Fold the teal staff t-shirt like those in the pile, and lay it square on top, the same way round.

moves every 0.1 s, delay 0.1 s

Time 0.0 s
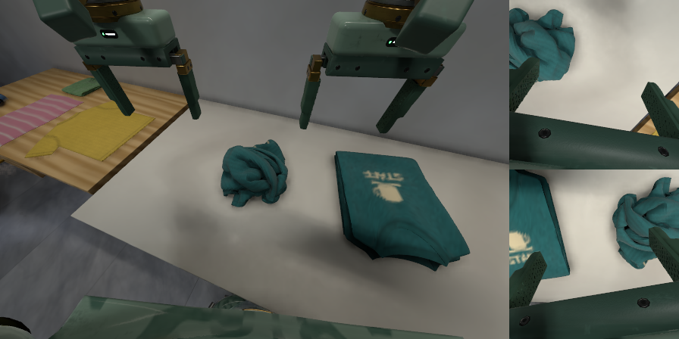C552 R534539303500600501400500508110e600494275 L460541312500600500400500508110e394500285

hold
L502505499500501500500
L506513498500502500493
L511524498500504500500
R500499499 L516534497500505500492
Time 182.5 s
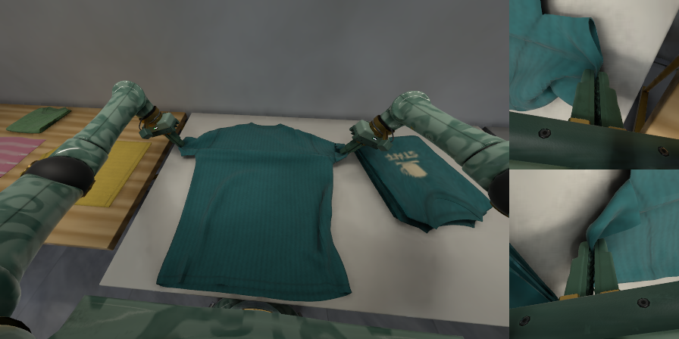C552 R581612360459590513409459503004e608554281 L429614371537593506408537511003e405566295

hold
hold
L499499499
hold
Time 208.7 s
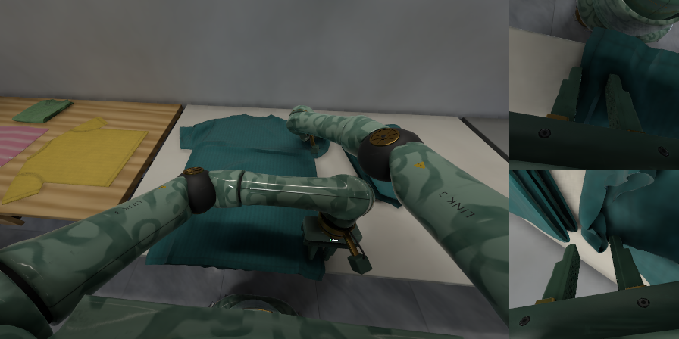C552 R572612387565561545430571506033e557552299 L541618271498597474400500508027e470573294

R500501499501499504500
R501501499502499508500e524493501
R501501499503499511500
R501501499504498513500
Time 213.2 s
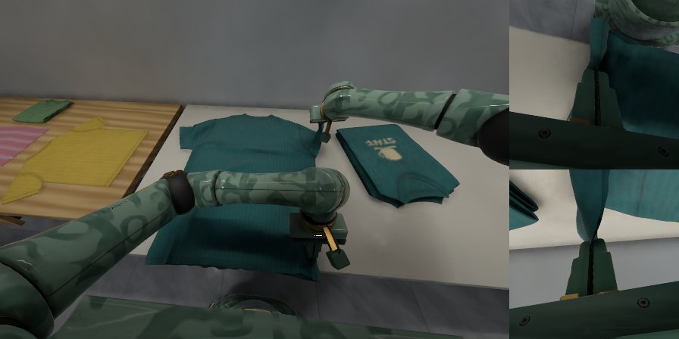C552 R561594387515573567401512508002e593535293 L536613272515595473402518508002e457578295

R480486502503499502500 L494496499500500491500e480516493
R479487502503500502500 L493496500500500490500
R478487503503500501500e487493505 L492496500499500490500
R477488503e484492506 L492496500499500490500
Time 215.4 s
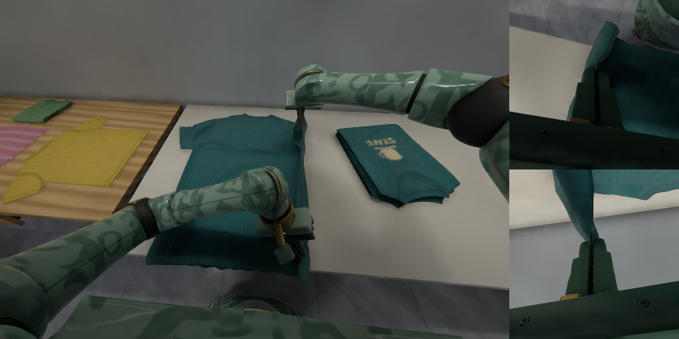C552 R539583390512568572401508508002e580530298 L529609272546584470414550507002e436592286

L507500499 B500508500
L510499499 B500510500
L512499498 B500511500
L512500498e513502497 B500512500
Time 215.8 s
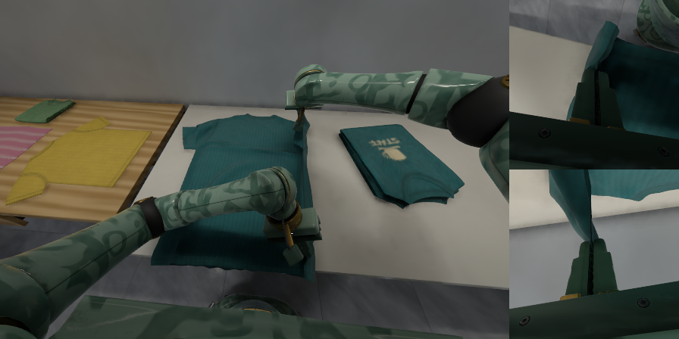C552 R539583390512568572401508508002e581530298 L533609272546584470413550507002e440591286

L514500498e514502496 B501514500
L515499498e514501498 B501515500
L515499499 B500516501
L515500498 B500516501
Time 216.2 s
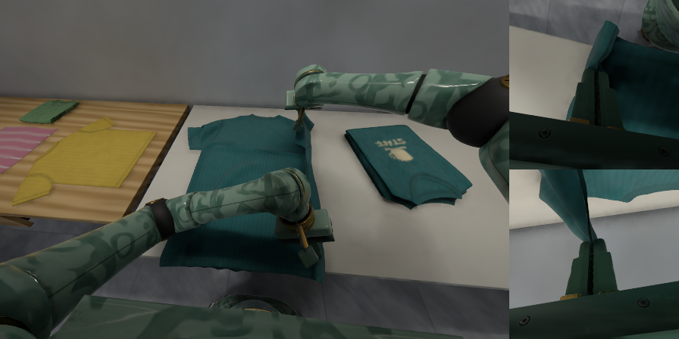C552 R539583390512568572401508508002e581530297 L539609271546584470414550507002e447592286

L515499497 B500516500
L515500498 B500516500
L515500498 B500515500
L514500498 B500514500
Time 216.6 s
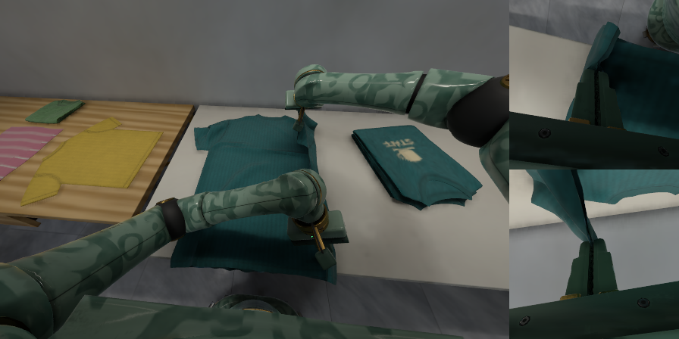C552 R539583390512568572401508508002e581530297 L545609271546584470413550507002e453591286

L513499498 B500513500
L511499499 B500511500
L509499499 B500509500
L507500499 B501508500
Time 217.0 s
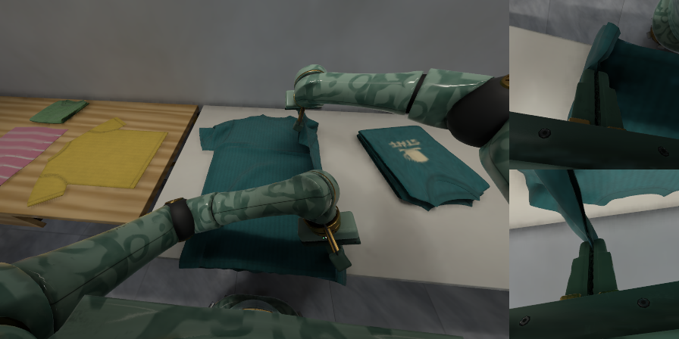C552 R539583390512568572401508508002e581530298 L551609270546584470414550507002e458590285

L505499499 B501506500
L503500500 B500504500
L502500499
hold
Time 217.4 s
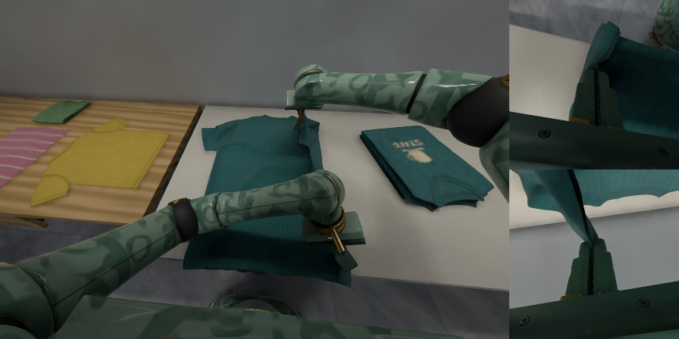C552 R539583390512568572401508508002e580530297 L553609270546584470414550507002e460589285

hold
hold
hold
hold
hold
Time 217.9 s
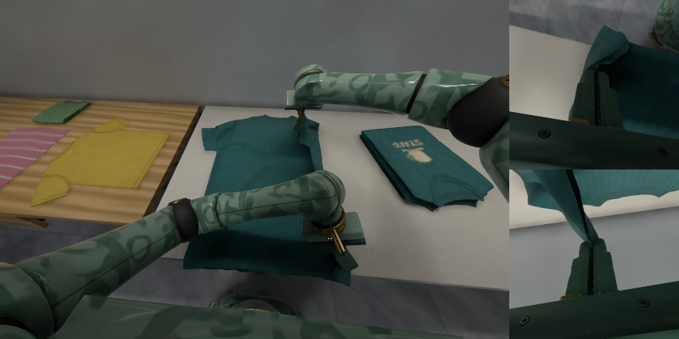C552 R539583390512568572401508508002e580530298 L553609270546584470414550507002e459589285

hold
R496502500 L498499500
R491505500 L495499500
R486508500499500499500 L492499500
R483511500 L489499500
R481513501499500499500 L489499500
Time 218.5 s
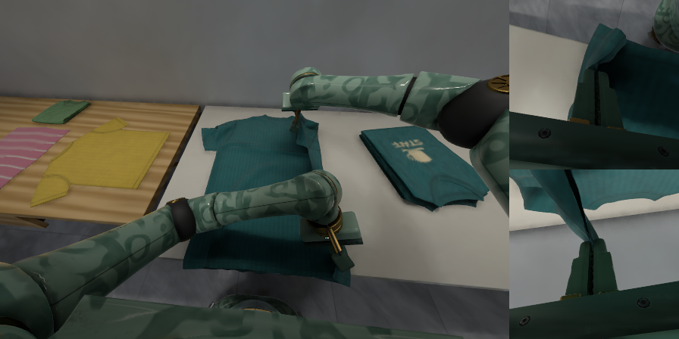C552 R536585390512569572401509508002e577532298 L551609270546584470414550507002e458590285

R482513501499500499500 L490500500
R482514500499500498500 L490501500
R483515500499500498500 L490501500
R484516500499500499500 L490502500
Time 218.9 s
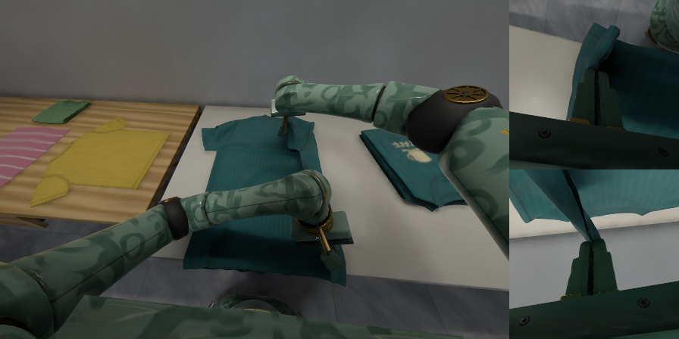C552 R528591390514570570401511508002e568536300 L546609270546584470414550507002e453590286

R484516500498500499500 L490503500
R485516500498501499500 L490503500
R485516500498501499500 L490503500
R486518500 L490504500
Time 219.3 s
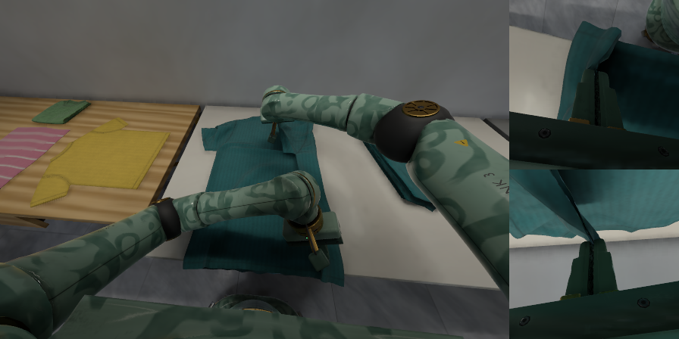C552 R521599391515571568401513508002e559542300 L542610270546584470414550507002e449591286

R487518500499500500500 L490504500
R490514499499500500500 L492503501e493504496
R493510499499500500500 L495502500
R497505499 L497501499
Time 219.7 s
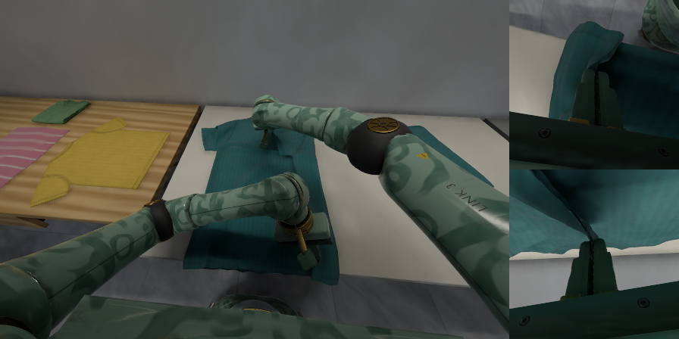C552 R516607391516573566401514508002e550548299 L538612271546584470414550507002e445593285

hold
L500500500
hold
R500499500
hold
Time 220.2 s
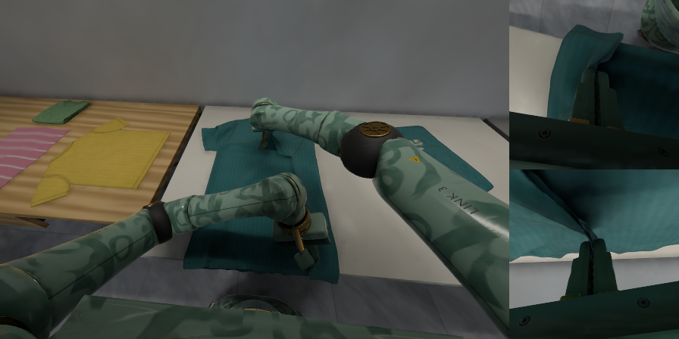C552 R515608391516573566401514508002e548549298 L537613271546584470414550507002e444593285

hold
R498501500 L497500500500500499500
R497503500 L494500500
R495505499 L491500500500500498500
R494506499 L489500500500500497500
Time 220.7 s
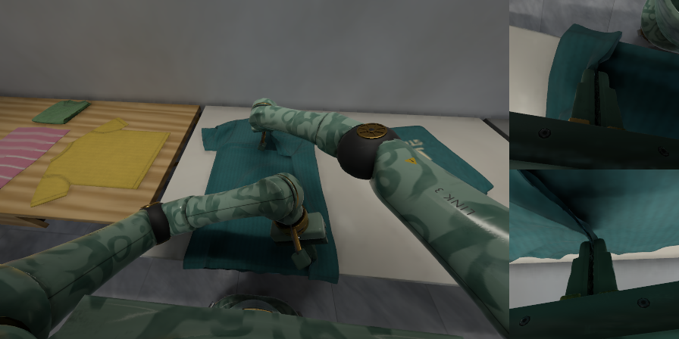C552 R515609391516573566401514508002e546549298 L536613271547583470414551507002e442594284

R494509499 L488501500500500497500
R495510499 L488501500500501497500
R497508499 L491501501500500497500
R499506499 L493501500499500498500
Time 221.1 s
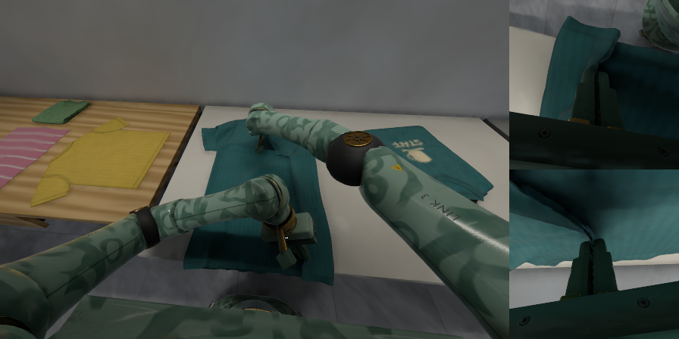C552 R512613391516573566401514508002e542553296 L531613271550581470416554507002e436595282

R499503500 L497501499
hold
R500500499
hold
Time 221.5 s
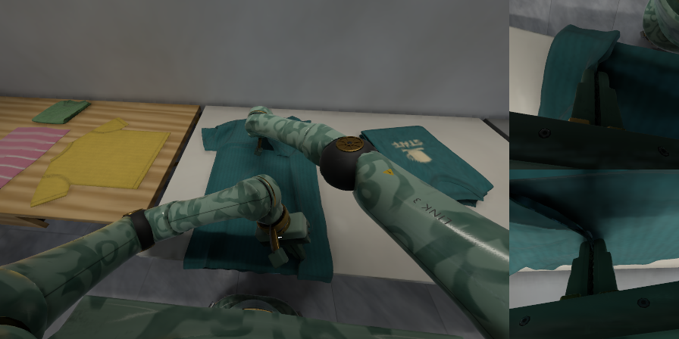C552 R512615391516573566401514508002e540554296 L529614272552580469417556507002e433596281

hold
hold
hold
R500499500500500500514 L500499500500500500515
R500499500500500500520 L500498500500500500520
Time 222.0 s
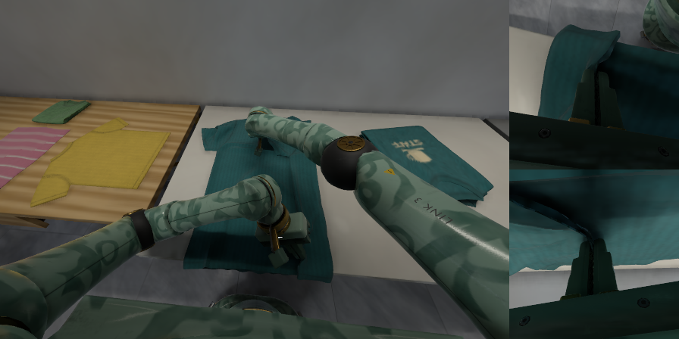C552 R512615391516573566401514508002e540554296 L529614272552580469417556507002e433596281

R500499499 L499497500
R500497498 L499496500
R499494496 L497494501
R499490494 L496491502
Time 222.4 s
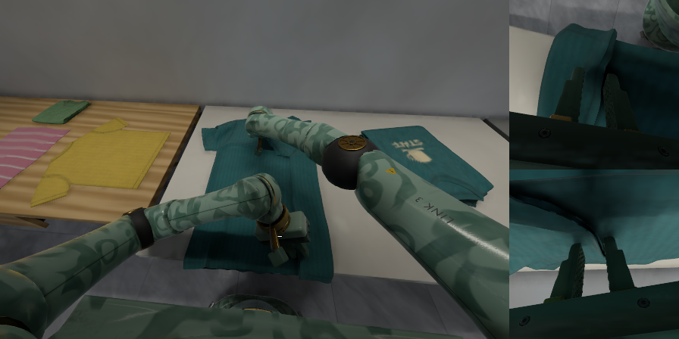C552 R512614390516573566401514508022e541553296 L529613272552580469417556507022e433595282

R497485491e517483507 L494487503
R497481487499500501500e519479507 L490483506501500500500
R499476481497501501500e524476506 L481477511502499504500
R500472477495501502500e526475505 L472473515503499508500
